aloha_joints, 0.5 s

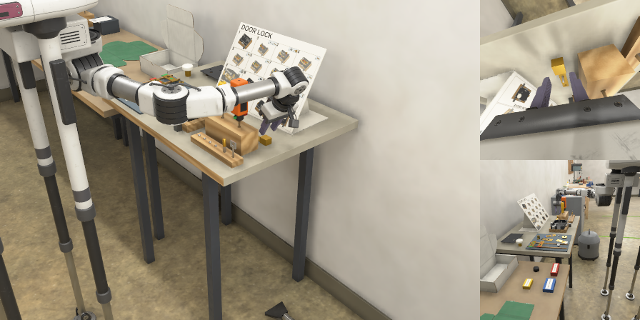R joints 81 88 -88 72 -64 95 84, 685 -330 938, 0 48 -88, -100 2 0, 36. Torso joints 662. Base. Camera -283 -1424 1691, 53 68 -51, 79 -62 0
[1.408, 1.532, -1.540, 1.261, -1.120, 1.652, 1.465, 0.33, 0.662, 0.000, 0.000, 0.000]

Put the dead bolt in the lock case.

[1.412, 1.489, -1.572, 1.305, -1.147, 1.604, 1.471, 0.33, 0.662, 0.000, 0.000, 0.000]
